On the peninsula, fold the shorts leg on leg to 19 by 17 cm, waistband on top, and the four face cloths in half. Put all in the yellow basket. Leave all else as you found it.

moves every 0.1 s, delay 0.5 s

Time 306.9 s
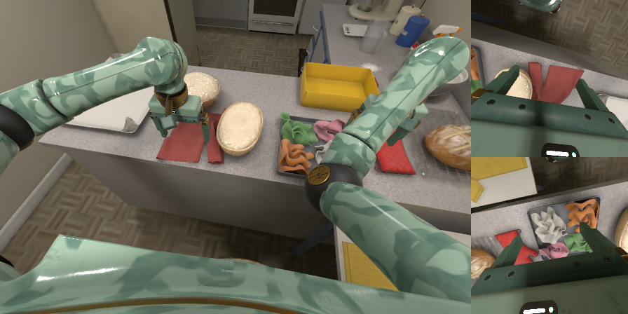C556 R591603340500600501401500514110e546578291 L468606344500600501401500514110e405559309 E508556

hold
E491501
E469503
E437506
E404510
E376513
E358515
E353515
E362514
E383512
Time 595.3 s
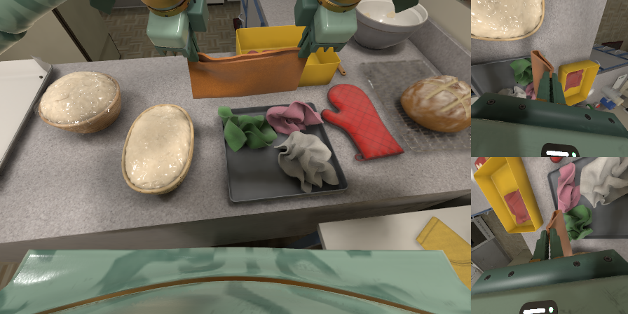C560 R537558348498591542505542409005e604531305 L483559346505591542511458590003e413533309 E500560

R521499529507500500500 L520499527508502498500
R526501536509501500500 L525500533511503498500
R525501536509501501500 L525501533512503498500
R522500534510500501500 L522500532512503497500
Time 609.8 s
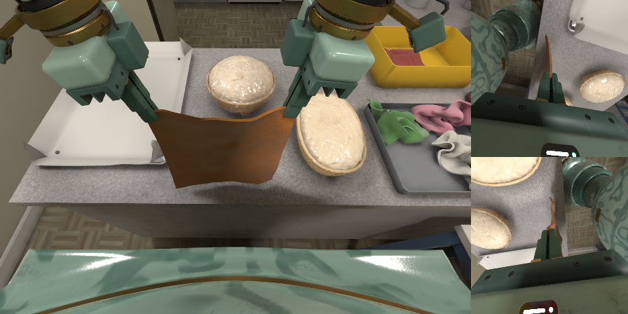C560 R525558308486599500504500400002e603522304 L471558306517599501496500600003e393526296 E500560

R500506500 L500506500
R500511500 L500510500
R500513501 L500513500
R500513502 L500514502499500500500
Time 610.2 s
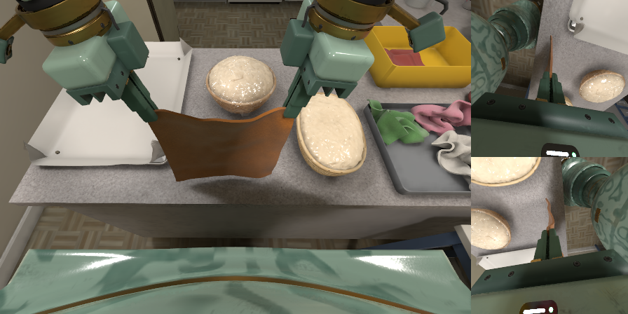C560 R525559308486599499504500400002e603522304 L471558306517599501496500600003e393526296 E500560

R500513505499500500500 L500514505498500500500
R500513509498500500500 L499513509498500500500
R500513513497500500500 L499513514498500500500
R500514516 L499513517498500499500
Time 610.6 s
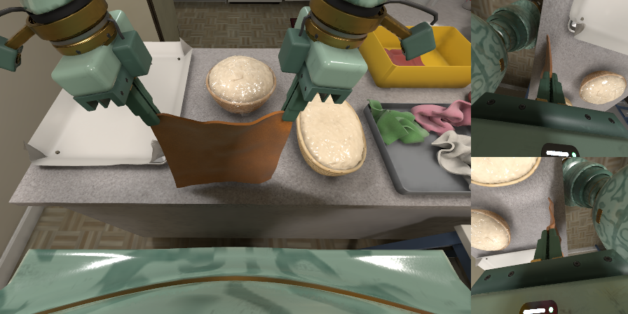C560 R525562309486599499504500400002e603523304 L471562306517599501496500600003e393528296 E500560

R499514518498500500500 L500513518498500499500
R499514518 L500514518498500500500
R500515519499500500500 L499516518
R500517519 L499517519
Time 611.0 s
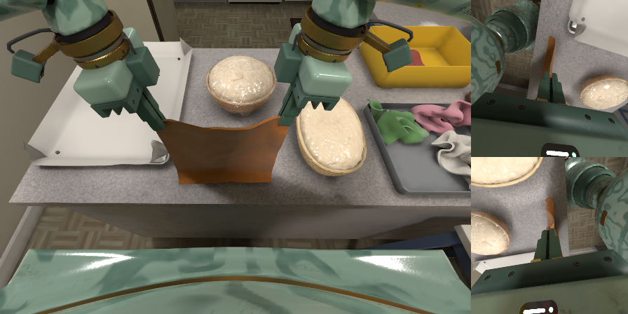C560 R525567312486599497504498400002e603528305 L470568309517599499496502600003e393532296 E500560

R499518520 L500518520
R499519521 L500519521
R499519522 L499519522
R499519523 L499519522
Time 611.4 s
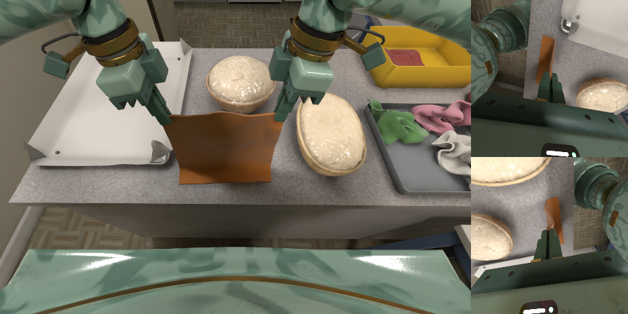C560 R525574319487599494504495400002e601533306 L470574317517598495496506600003e394537297 E500560

R500520522e491518502 L499519522
R500519521e492518501 L499519521
R499518520 L500518520
R499516519 L500516519
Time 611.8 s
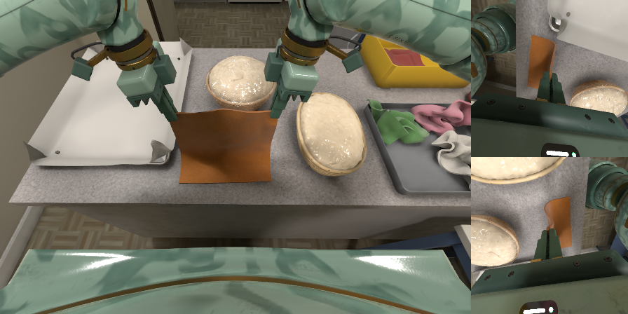C560 R524582328487599494504494400002e599539307 L470582326517598495496506600003e396543298 E500560

R499514516 L500514516
R500510512 L500510512
R500505505 L500505506
R500500501
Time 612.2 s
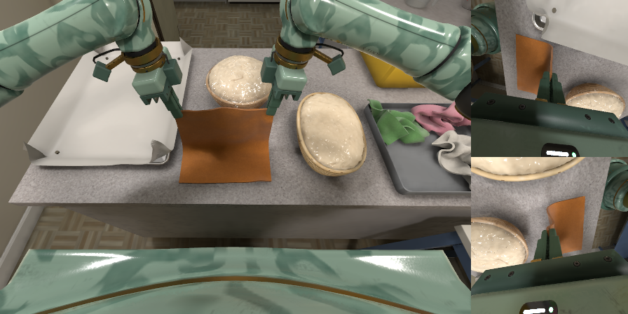C560 R524590338487599493504494400002e595546308 L469590335517598495496506600003e400549299 E500560

hold
hold
hold
hold
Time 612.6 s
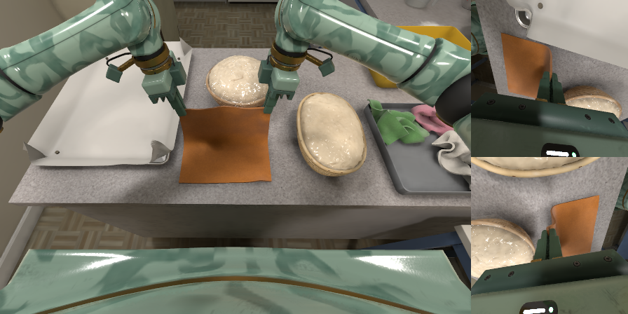C560 R524595344486599494504494400002e592551308 L469595342517598495496506600003e403553300 E500560

L500499499
hold
R499500491504501500500 L500499492503500500500e494506494
R498500481508501500500 L499500483508501500500
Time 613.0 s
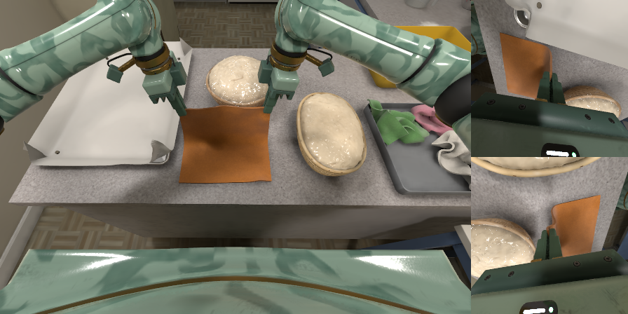C560 R524595344486599494504495400002e592551308 L469595342517598495496505600003e403553301 E500560

R498500473510501500500 L499500475510501500500
R498500471510501501500 L499501473510501500500
R499502474509501501500 L500502475509501500500
R499504477507500500500 L500504478507501500500
R500506480506500500500 L500506481506500500500
R500508482506500500500 L500508482506500500500
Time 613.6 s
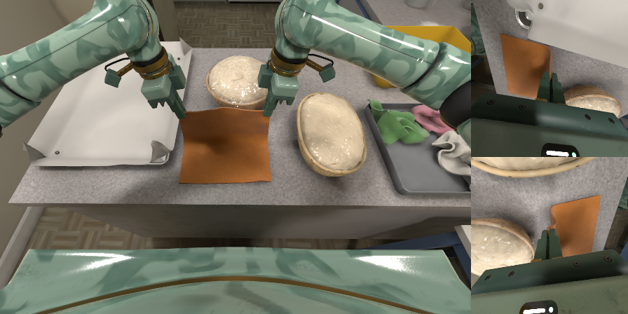C560 R523596340486599500503501400002e594551307 L469596338517598501497500600003e401555298 E500560

R500510483506500500500 L500510482506500500500
R500510483506500500500e504513494 L500511483506500501500
R500511483506500500500 L500512483506500500500
R501513484505500500500 L500512484506500500500
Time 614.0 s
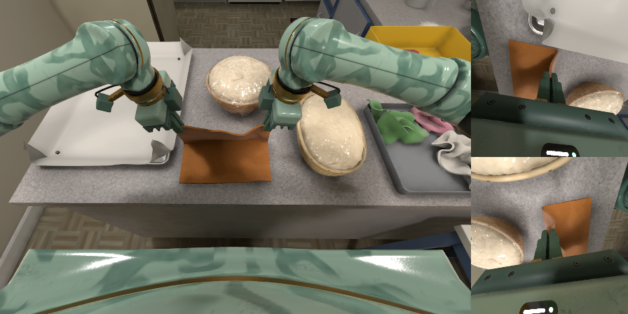C560 R523597330486598514502514401002e600553304 L469597328517598514498486599003e394557293 E500560

R501514484505500500500 L500514484505500500500
R502515485505500500500 L500516484505500500500
R502516487505500500500 L499516486505500500500
R501517488505500500500 L499516488505500501500
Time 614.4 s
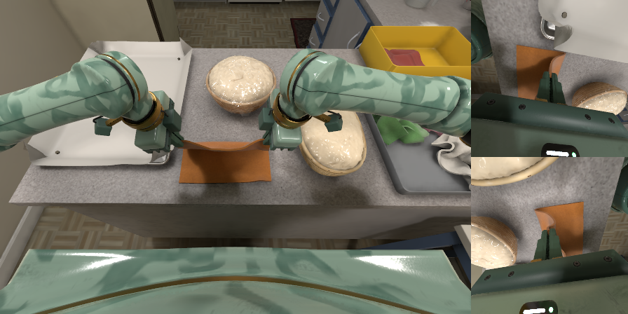C560 R523601322485596522502523403002e602557302 L469601321517596522498478597003e392561288 E500560

R500517489504500500500 L500516490
R500517491 L500517492502500500500
R500515494501500500500 L500516493502500500500
R500514495501500500500 L500514494502500500500
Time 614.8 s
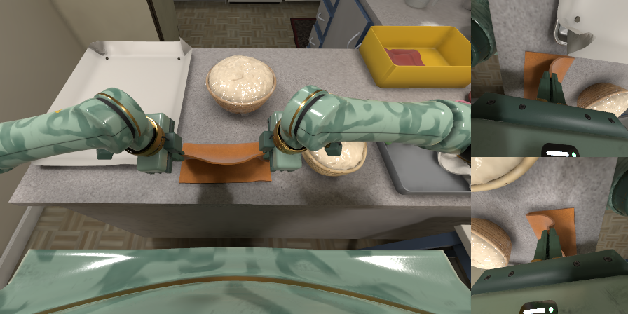C560 R523606316485595529502530405002e603562299 L469607315517594530498470595003e390565284 E500560

R500509496 L500509496
R500503498501500500500
hold
R500500500
